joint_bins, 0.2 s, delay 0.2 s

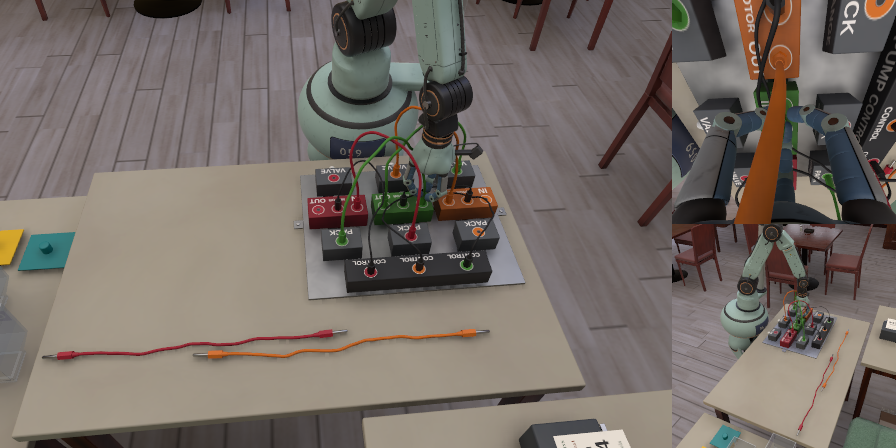R joints -26 15 135 -9 23 60, 287 148 86, 0 -1 -100, 90 -43 1, 11, tips 0 -16 146, 11 6 146, -9 7 145. Torso joints 283. Base. Camera 1067 -35 884, -65 -1 -76, -3 100 1

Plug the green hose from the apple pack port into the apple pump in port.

126 121 122 131 141 127 40 128 128 128 128 128 128 128 128 127 128 128 128 128
